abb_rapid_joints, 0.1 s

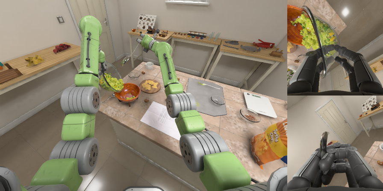R joints -9 62 19 36 52 -41 104, 903 28 407, 85 52 -3, 39 -67 -63, 0, tips 21 26 116, 18 -12 78, -18 -15 81, -18 19 115. L joints 2 54 55 19 51 -152 -24, 686 275 290, 20 21 -96, -22 96 17, 0, tips 19 4 145, 18 -10 147, -18 -11 147, -18 7 146. Torso joints 709. Base. Head 0 45. Camera 121 2 648, 71 0 -71, 0 -100 0
T_ROB_R: MoveAbsJ [-8.8,61.8,18.7,36.3,52.1,-41.4,103.7], vmax, fine, tool0;
T_ROB_R: g_MoveTo 0.0;
T_ROB_R: Set_thumb [20.5,26.2,115.9];
T_ROB_R: Set_index [18.4,-11.9,77.6];
T_ROB_R: Set_middle [-18.4,-14.8,80.7];
T_ROB_R: Set_ring [-18.4,18.7,114.9];
T_ROB_L: MoveAbsJ [2.5,54.2,54.8,18.8,50.9,-152.2,-24.0], vmax, fine, tool0;
T_ROB_L: g_MoveTo 0.0;
T_ROB_L: Set_thumb [18.9,4.3,144.8];
T_ROB_L: Set_index [18.4,-10.4,146.8];
T_ROB_L: Set_middle [-18.4,-11.3,146.7];
T_ROB_L: Set_ring [-18.4,6.8,146.4];
Set_torso [709.3];
Set_base [0.0,0.0,0.0];
Set_head [0.0,44.7];

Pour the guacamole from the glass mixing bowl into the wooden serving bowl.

T_ROB_R: MoveAbsJ [-8.8,61.3,19.1,36.7,51.8,-41.6,104.2], vmax, fine, tool0;
T_ROB_R: Set_thumb [19.7,32.3,106.2];
T_ROB_R: Set_index [18.4,-16.7,78.9];
T_ROB_R: Set_middle [-18.4,-17.4,86.1];
T_ROB_R: Set_ring [-18.4,25.6,101.9];
T_ROB_L: MoveAbsJ [2.8,54.0,56.1,18.3,52.1,-152.4,-23.5], vmax, fine, tool0;
T_ROB_L: Set_thumb [18.7,-22.7,126.8];
T_ROB_L: Set_index [18.4,33.3,114.3];
T_ROB_L: Set_middle [-18.4,31.6,114.7];
T_ROB_L: Set_ring [-18.4,-34.2,114.0];
Set_base [0.1,-0.1,0.0];
